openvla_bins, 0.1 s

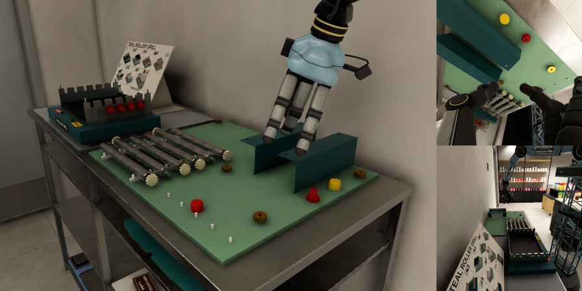R 150 -57 705, -24 78 57, -28 51 -82, 43, tips 0 -34 176, 30 125 157, 0 32 178, -30 124 157. Base. Camera 384, 0 -93 -36

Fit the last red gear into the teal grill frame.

139 143 126 119 143 135 72 128 128 128 128 128 128 128 128 128 128 128 128 128 128 128
